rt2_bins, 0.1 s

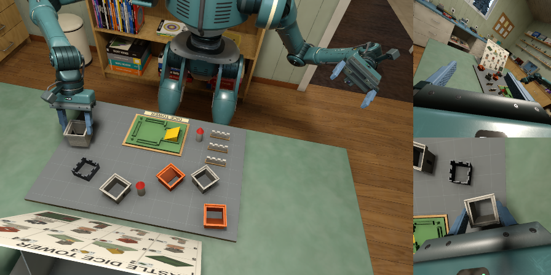R 518 -291 879, 35 6 -94, 15 -99 -1, 59. L 324 469 1057, 89 -45 -7, -40 -85 36, 110. Base. Camera 982 109 1520, -64 -2 -77, -16 98 10

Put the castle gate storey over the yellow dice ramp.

0 123 141 135 126 128 126 131 128 128 128 128 128 128 0 128 128 128
